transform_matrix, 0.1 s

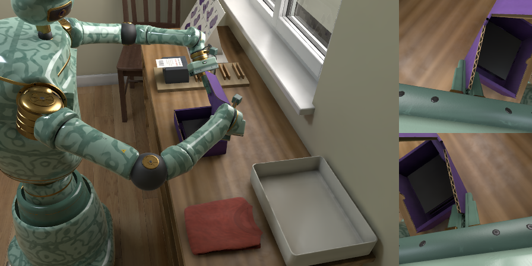R 645 -127 133, 25 62 -74, 93 -38 -1, 2. L 647 124 134, 21 -62 -76, -95 -33 0, 2. Base. Camera 306 -1047 931, 20 74 -64, 97 -22 4
right matrix: 0.285 0.926 0.246 0.645 0.686 -0.376 0.622 -0.127 0.669 -0.008 -0.743 0.133; gripper: 0.002
left matrix: 0.249 -0.946 0.210 0.647 -0.717 -0.326 -0.617 0.124 0.652 0.004 -0.759 0.134; gripper: 0.002
base: 0.000 0.000 0.000

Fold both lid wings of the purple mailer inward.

right matrix: 0.386 0.852 0.355 0.639 0.636 -0.524 0.567 -0.125 0.669 0.007 -0.743 0.132; gripper: 0.003
left matrix: 0.337 -0.882 0.328 0.641 -0.660 -0.470 -0.586 0.121 0.671 -0.019 -0.741 0.136; gripper: 0.003
